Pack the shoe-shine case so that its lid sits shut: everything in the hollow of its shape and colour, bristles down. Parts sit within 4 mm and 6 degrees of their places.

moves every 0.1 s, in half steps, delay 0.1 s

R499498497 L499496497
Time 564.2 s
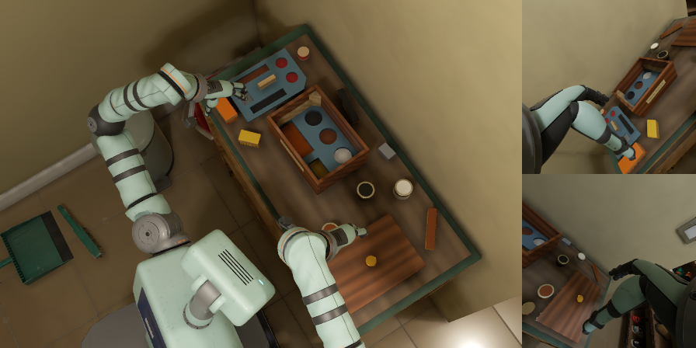C571 R516826321500600500590500543081t513490603i518589604m503590605e517798241 L451829407500600500410500457081t513510603i518411604m503410605e375834401

R497492496 L497492496
R496480495501500498500e488478496 L496480495501500498500e500486500
R494466494e480458491 L494466494e496470500
R492454494e476446490 L492454494e494454499
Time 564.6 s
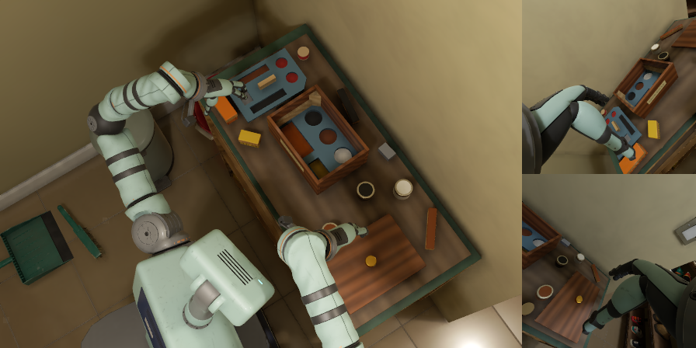C571 R516822321501600500590499543081t513490603i518589604m503590605e514793239 L450825407501600500410501457081t513510603i518411604m503410605e374831401

R494448494e477444492 L494448494e496448498
R497442496e476444494 L498440495e501444498
R501452498e480450496 L500448496e497448496
R501462498501500498500e486456497 L501460498e491454495
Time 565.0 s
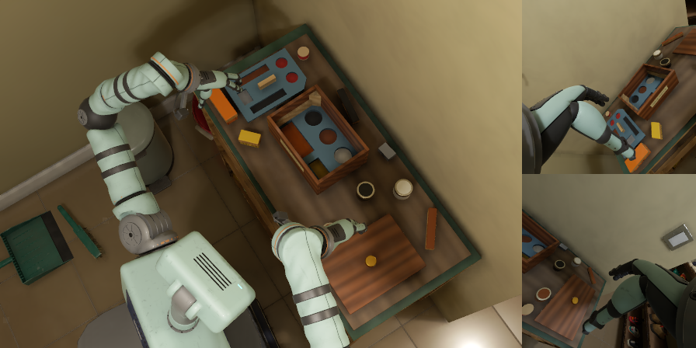C571 R514812320501600500590499543081t513490603i518589604m503590605e510783238 L449814406501600500410501457081t513510603i518411604m503410605e374822400

R502462496e488458496 L501462498501500498500e489454494
R499458497e486456497 L499458497e489450494
R499458497e485456499 L497458496e492450494
R499460497e487458500 L500458496e496450495
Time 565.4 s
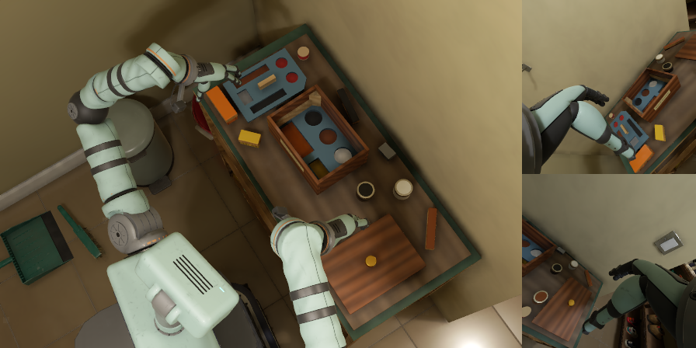C571 R515802321502600501590498543081t513490603i518589604m503590605e505770236 L449805406501600500410501457081t513510603i518411604m503410605e371808398

R502460496e488458501 L502458496e496450495
R502462496e488458501 L501460498e492448494
R501462498e488458501 L501460498e492448494
R501458498501500503500e486456501 L499458497e494448494
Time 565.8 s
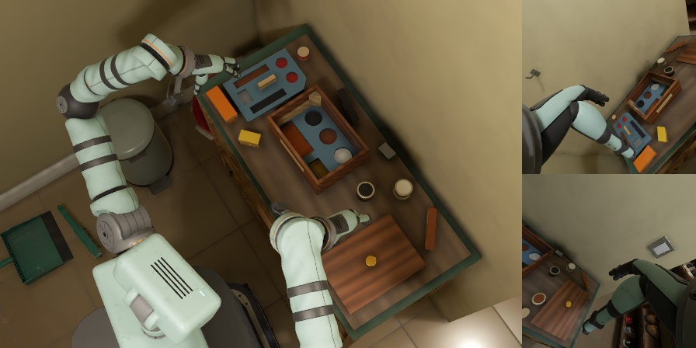C571 R515795321501600500590499543081t513490603i518589604m503590605e503762236 L450798406501600500410501457081t513510603i518411604m503410605e370800397

R501458498e486456501 L499456497502500501500e497448494
R501462498500500500500e489460503 L501460498e498450495
R504470497e492464502 L503468499499500502500e494454494
R504482497500500500500e495470502 L503480499e493464496
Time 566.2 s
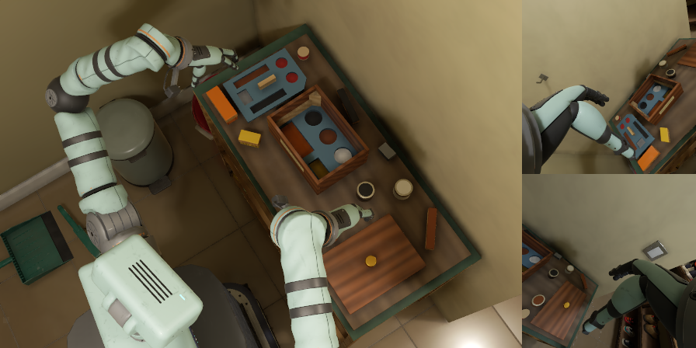C571 R516786321500600500590499543081t513490603i518589604m503590605e499751236 L450788407500600500410500457081t513510603i518411604m503410605e368786396

Re499486502
R501498498
L499498497
hold
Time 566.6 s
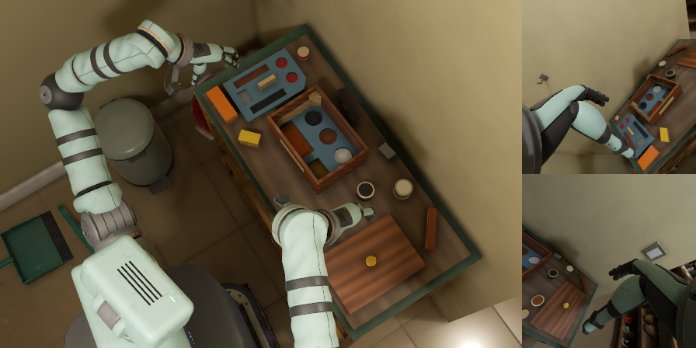C571 R516786321500600500590500543081t513490603i518589604m503590605e499749236 L451788407500600500410500457081t513510603i518411604m503410605e368784396

hold
hold
L496500500500496500500
L491518513496486503500
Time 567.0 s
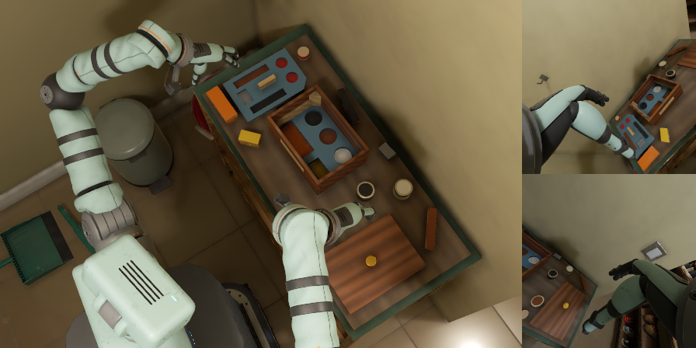C571 R516786321500600500590500543081t513490603i518589604m503590605e499749236 L450788407500600500410500456081t513510603i518411604m503410605e368784396

L486544531493474505500e494528508
L481570544492462507500e492542511
L479592548491452509500e493552512
L482612543490448511500e499564515
